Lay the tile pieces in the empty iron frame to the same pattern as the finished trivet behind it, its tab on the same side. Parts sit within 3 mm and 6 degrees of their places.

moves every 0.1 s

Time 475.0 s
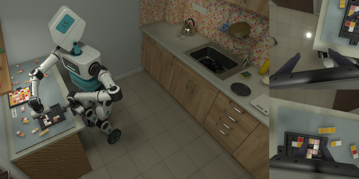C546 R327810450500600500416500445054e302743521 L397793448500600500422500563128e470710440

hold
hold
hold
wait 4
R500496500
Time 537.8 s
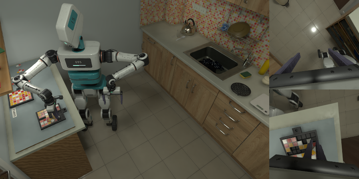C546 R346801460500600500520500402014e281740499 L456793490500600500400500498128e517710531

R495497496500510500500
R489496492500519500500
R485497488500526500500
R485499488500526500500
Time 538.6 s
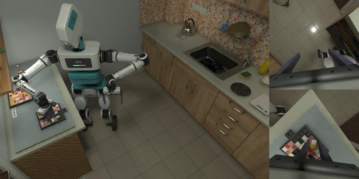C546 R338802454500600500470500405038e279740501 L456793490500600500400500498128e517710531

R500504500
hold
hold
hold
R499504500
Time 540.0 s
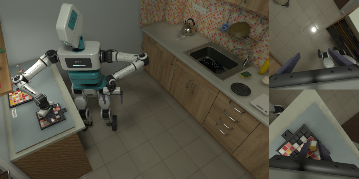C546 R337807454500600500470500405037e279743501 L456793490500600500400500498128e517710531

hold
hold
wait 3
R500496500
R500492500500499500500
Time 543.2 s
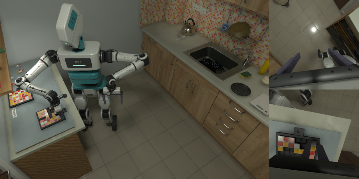C546 R352809464500600500555500416031e284744498 L456793490500600500400500498128e517710531

hold
hold
hold
hold
hold
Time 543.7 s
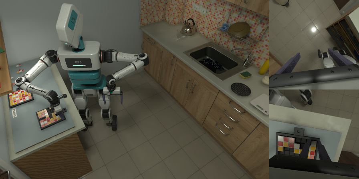C546 R352809465500600500555500416032e284744498 L456793490500600500400500498128e517710531

R500493500
R500485500
R500476500
R499472500
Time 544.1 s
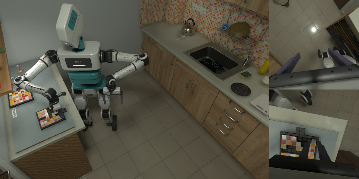C546 R352802464500600500555499416032e284741497 L456793490500600500400500498128e517710531

R499473500
R500478500
R501487500
R500494500
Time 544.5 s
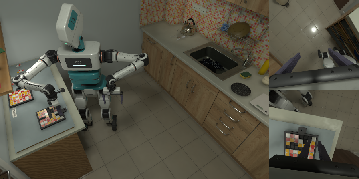C546 R352794464500600500555500416032e284737496 L456793490500600500400500498128e517710531

R500498500
hold
R500500500
hold
B499500500
B491500504
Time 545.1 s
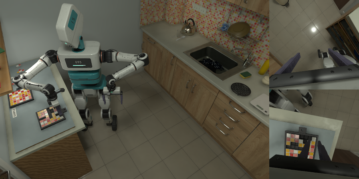C546 R352793465500600500555500416032e284737496 L456793490500600500400500498128e517710531

B477500511
B461499518
B450499522
L500499502 B447499524
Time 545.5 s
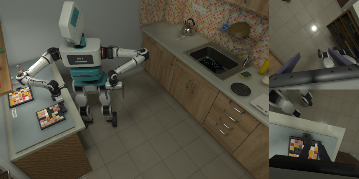C546 R356793478500600500558500419032e287737506 L460793508500600500400500493128e519710552

B450499523
B459499519
B473500513
B489500504
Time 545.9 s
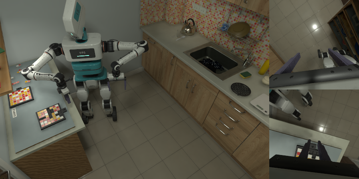C546 R361793495500600500563499422032e291737519 L463793531500600499401500487128e519710578

B499500491
B502500473
L499500499 B501500456
R498500501 B500500444
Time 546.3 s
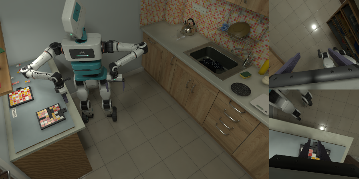C546 R353793497500600500557500418032e285737526 L457793525500600500400500495128e516710568

L499500500 B499500439
B499500441
B499500450
B500500464
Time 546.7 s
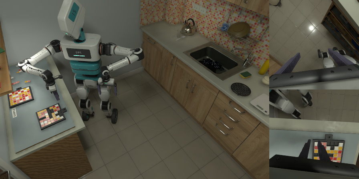C546 R334793504500600500542500409032e272737545 L441793514500600500401500512128e508710546

B500500482
R501500500
R502500500 L501500501
hold
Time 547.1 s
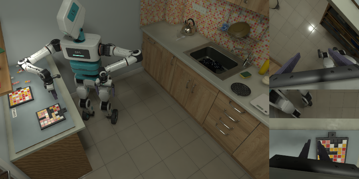C546 R331793506500600500539500408032e270737549 L439793513500600500401500515128e506710542

hold
L500500499
hold
hold
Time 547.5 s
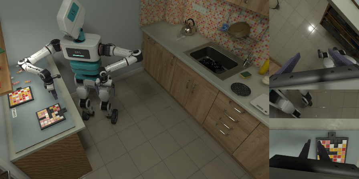C546 R331793506500600500539500408032e270737548 L439793512500600500401500515128e506710543

R494500505500503500506
R486501512500507500500
R474502523500513500500
R463503532500519500500
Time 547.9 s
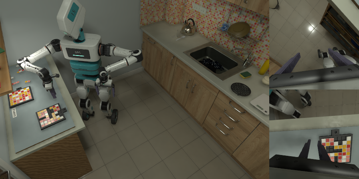C546 R325794511500600500529500404038e264737555 L439793512500600500401500515128e506710543

R455503538500523500500
R452503541501525500500
R451503542501526500500
R451503543501526500500
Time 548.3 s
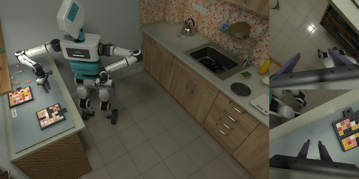C546 R308795526500600499497499400038e250735580 L439793512500600500401500515128e506710543

R451503543501525500500
R450504543501525500500
R450504543501526500500
R450503543501526501500
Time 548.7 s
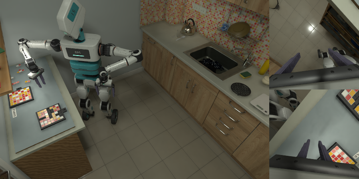C546 R284797548501600500455500411038e246724613 L439793512500600500401500515128e506710543

R450503543501525501500e516473566
R450503543500525500500e523477561
R450503542500526500500e525480552
R450503543501526500500e525482542
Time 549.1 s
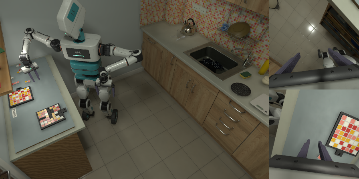C546 R262798567501600499424500435038e256713640 L439793513500600500401500515128e506710543

R450503542501526501500e523486534
R450503543501525501500e521490527
R450503543501525501500e518493521
R450503543500526500500
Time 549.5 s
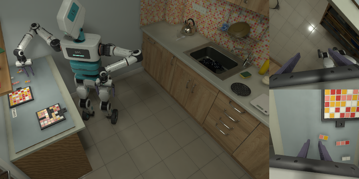C546 R240800586501600500405500468038e265708652 L439793513500600500401500515128e506710543

R450503542500526500500
R450503542501525501500
R451504542501525501500
R451504543501526501500e497507499
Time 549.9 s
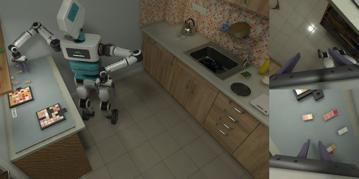C546 R219801604501600500400501507038e268708655 L439793512500600500401500515128e506710543

R450503542500526501500e493511496
R450503542500525501500
R450504542501525501500
R452504541501525500500
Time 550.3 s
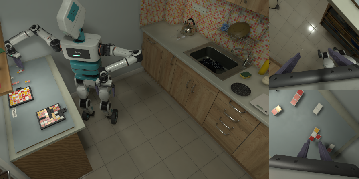C546 R197803623501600499411501545038e263713651 L439793512500600500401500515128e506710543

R457504536501522500500
R464506530501518501500
R476508519501512501500
R486509509501506501500
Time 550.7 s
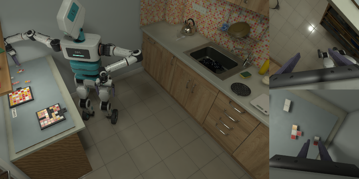C546 R182805637501600499426501567038e255721640 L439793512500600500401500515128e506710543

R494507503501503501500
R498505501
hold
hold
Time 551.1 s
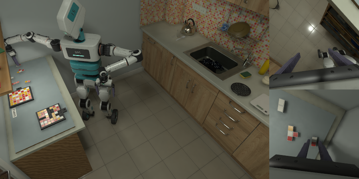C546 R181807638500600500428500570038e254723638 L439793512500600500401500515128e506710543

hold
hold
R501504501
R501509502500501500500
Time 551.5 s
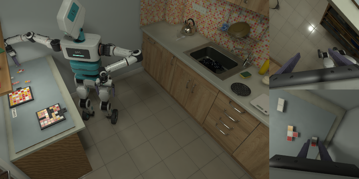C546 R181809638500600500428500570038e254724638 L439793512500600500401500515128e506710543

R501511501
R500509500
hold
R500501500
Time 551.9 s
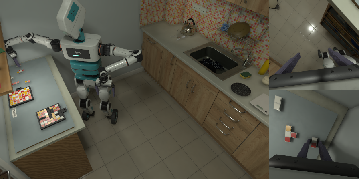C546 R181812638500600500429500570038e254725637 L439793512500600500401500515128e506710543

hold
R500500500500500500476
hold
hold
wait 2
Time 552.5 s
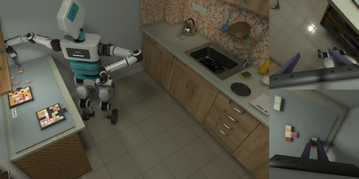C546 R181812638500600500429500570023e254725637 L439793512500600500401500515128e506710543

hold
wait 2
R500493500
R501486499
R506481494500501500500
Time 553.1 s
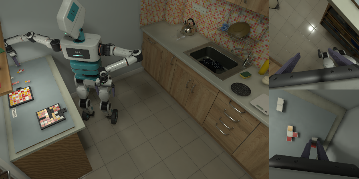C546 R181808638500600500429500570024e254724638 L439793512500600500401500515128e506710543

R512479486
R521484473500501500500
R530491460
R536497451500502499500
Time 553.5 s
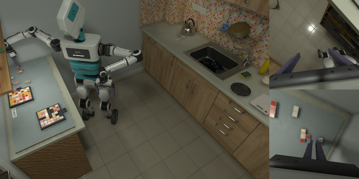C546 R191802624499600501430499571014e260715646 L439793512500600500401500515128e506710543

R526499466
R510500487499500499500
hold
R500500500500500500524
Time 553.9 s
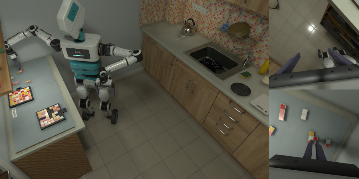C546 R196802618500600500431500572014e261712648 L439793513500600500401500515128e506710543

R498500503
R494501508500499500500
R487502516499498500500
R480504525499497500500
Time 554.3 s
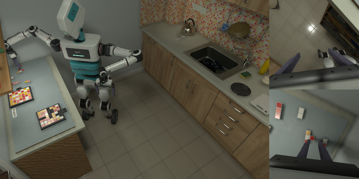C546 R192802623500600500429500571038e261713647 L439793512500600500401500515128e506710543

R478505529500496500500
R479507526500497500500
R485507519500498500500
R492508510
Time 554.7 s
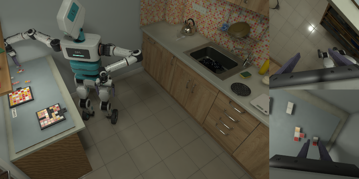C546 R184805633500600499426501568038e257719643 L439793512500600500401500515128e506710543

R497507504
R499505501
hold
hold
hold
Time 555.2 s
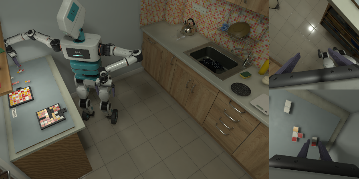C546 R184807634500600500426500568038e256720642 L439793512500600500401500515128e506710543

R500501501
R501506502500501500500
R501510502500502500500
R501512501500502500500
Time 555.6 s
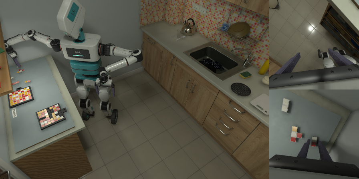C546 R184810634500600500428500569038e256721642 L439793512500600500401500515128e506710543

R500510500
R500506500
hold
hold
R500500501500500500476
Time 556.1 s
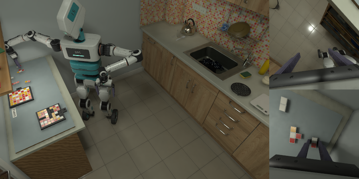C546 R184812634500600500428500569038e256722642 L439793512500600500401500515128e506710543

hold
hold
hold
hold
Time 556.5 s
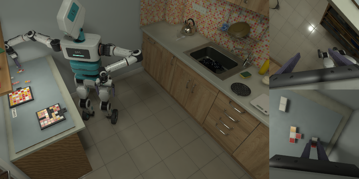C546 R184812634500600500428500569023e256722642 L439793512500600500401500515128e506710543

hold
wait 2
R500492500
R501484499
R505479494
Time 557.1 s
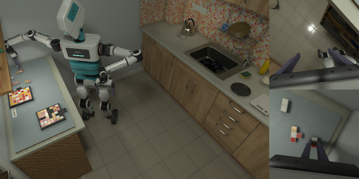C546 R184809634500600500428500569023e256721643 L439793512500600500401500515128e506710543

R510478486
R520483473500501500500
R529490461500502500500
R535496453500502499500
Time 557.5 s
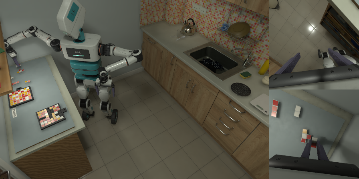C546 R192801623499600501429499570023e261713648 L439793513500600500401500515128e506710543

R539499449499502499500
R540501447499502499500
R540500447499502499500
R540500446499502499500
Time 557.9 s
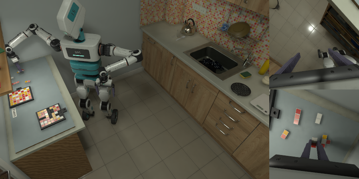C546 R209801601499600500431499573023e262708648 L439793512500600500401500515128e506710543

R540501447500502499500
R540501447500502499500
R539500447499502499500
R539500448499502500500
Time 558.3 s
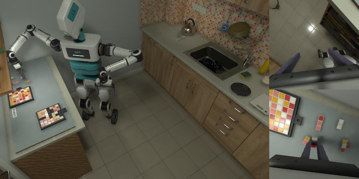C546 R226801577500600500433500574023e257709641 L439793512500600500401500515128e506710543

R540500448500502500500
R540500448500502499500
R539500448499503499500
R539500448
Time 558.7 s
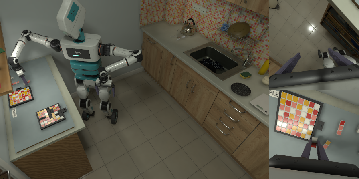C546 R241801557500600500435500576023e250715627 L439793512500600500401500515128e506710543

R539500447500502500500
R539500447500502500500
R539500447499502500500
R539500448499502500500e502527443
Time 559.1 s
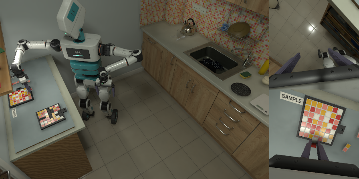C546 R258801534500600501438499578023e246729604 L439793512500600500401500515128e506710543

R540500448499502500500e507521442
R540500447499502500500
R539500447500502500500
R539500447500502500500
